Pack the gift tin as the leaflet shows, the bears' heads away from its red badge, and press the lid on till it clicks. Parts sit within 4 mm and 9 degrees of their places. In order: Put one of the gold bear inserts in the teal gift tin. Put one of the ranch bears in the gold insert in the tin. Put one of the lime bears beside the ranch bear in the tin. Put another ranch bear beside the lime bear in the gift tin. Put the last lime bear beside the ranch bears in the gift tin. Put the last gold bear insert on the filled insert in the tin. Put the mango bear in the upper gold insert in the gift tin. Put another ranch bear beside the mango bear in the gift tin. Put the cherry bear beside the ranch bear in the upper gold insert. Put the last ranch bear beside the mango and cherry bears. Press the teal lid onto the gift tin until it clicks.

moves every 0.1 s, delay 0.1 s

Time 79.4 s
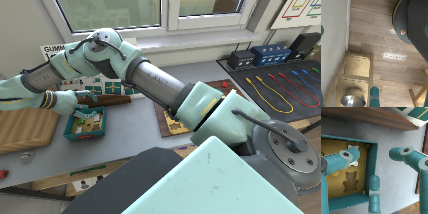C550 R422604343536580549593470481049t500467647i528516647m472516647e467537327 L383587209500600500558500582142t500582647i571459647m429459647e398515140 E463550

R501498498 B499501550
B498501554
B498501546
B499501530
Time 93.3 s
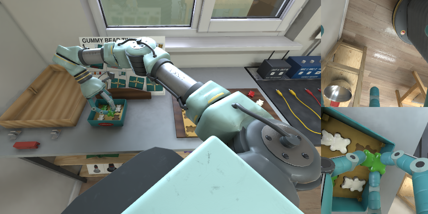C550 R442609344543587475493475403027t500477647i516509645m480511646e486548346 L382587209500600500558500582142t500582647i571459647m429459647e397515141 E463550

hold
Rm503497499
hold
hold
R503501499500498500500
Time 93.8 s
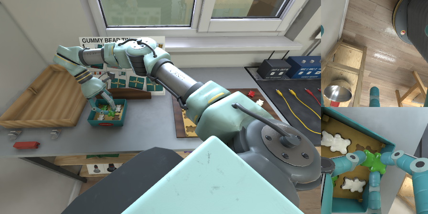C550 R442609344543587475493475403027t500477647i516509645m480512647e486548346 L382587209500600500558500582142t500582647i571459647m429459647e397515141 E463550

R503504498500497500500
R504507497500495500500
R503509497500495500500
R503513498
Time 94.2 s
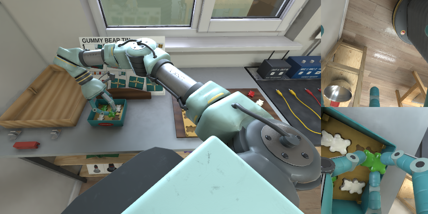C550 R442611343544587476497475403027t500477646i516509645m481512647e486549346 L382587209500600500558500582142t500582647i571459647m429459647e397515141 E463550

R503517499
R502518499
R502517500
R502513499
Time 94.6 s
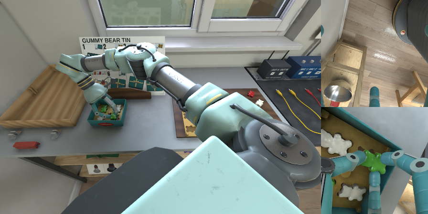C550 R442616343544587477499475403027t500477646i516509645m481512647e485553345 L382587209500600500558500582142t500582647i571459647m429459647e397515141 E463550

R502511499
R501507499
R501505500t500502499m503497499
R502502500t500501500m501499500
